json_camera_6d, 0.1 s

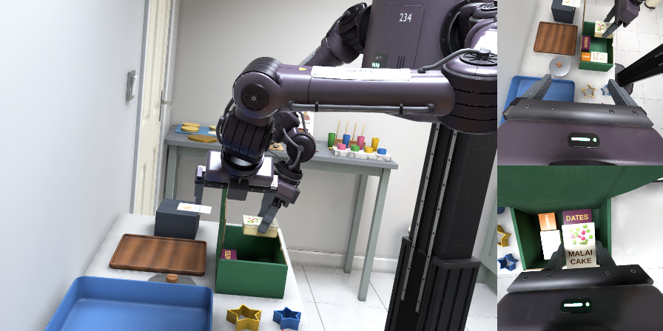R 32 139 1266, -44 88 20, -5 -25 97, 56. L -30 64 956, -14 55 82, 99 11 9, 110. Base. Camera 547, 12 -96 -23
{"right": {"position": [0.032, 0.139, 1.266], "rotation": [-0.898, -0.413, -0.154, -0.052, -0.247, 0.968], "gripper": 0.056}, "left": {"position": [-0.030, 0.064, 0.956], "rotation": [0.037, -0.826, 0.562, 0.990, 0.108, 0.095], "gripper": 0.110}, "base": [0.000, 0.000, 0.000]}

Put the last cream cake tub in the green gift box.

{"right": {"position": [0.031, 0.157, 1.269], "rotation": [-0.898, -0.413, -0.154, -0.052, -0.248, 0.967], "gripper": 0.052}, "left": {"position": [-0.030, 0.064, 0.956], "rotation": [0.037, -0.826, 0.563, 0.990, 0.109, 0.095], "gripper": 0.110}, "base": [0.000, 0.000, 0.000]}
